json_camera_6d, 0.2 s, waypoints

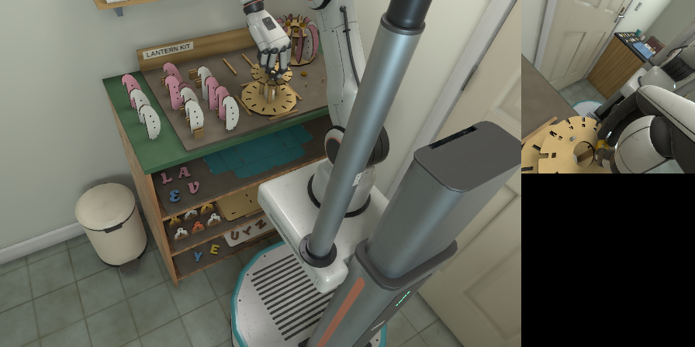R 38 -342 1211, -7 65 75, 68 58 -44, 13, tips 22 50 176, 33 84 177, 8 83 177, -14 59 85, -30 58 77. Base. Camera 1699, 7 -65 -75
{"arm": {"position": [0.038, -0.342, 1.211], "rotation": [0.727, -0.484, 0.487, 0.683, 0.581, -0.442], "gripper": 0.013, "thumb": [0.022, 0.050, 0.176], "index": [0.033, 0.084, 0.177], "middle": [0.008, 0.083, 0.177], "ring": [-0.014, 0.059, 0.085], "little": [-0.030, 0.058, 0.077]}, "base": [0.000, 0.000, 0.000]}

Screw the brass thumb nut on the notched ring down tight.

{"arm": {"position": [0.037, -0.340, 1.212], "rotation": [0.727, -0.483, 0.488, 0.683, 0.580, -0.443], "gripper": 0.018, "thumb": [0.022, 0.047, 0.176], "index": [0.033, 0.088, 0.177], "middle": [0.008, 0.087, 0.177], "ring": [-0.014, 0.059, 0.084], "little": [-0.030, 0.058, 0.077]}, "base": [0.000, 0.000, 0.000]}
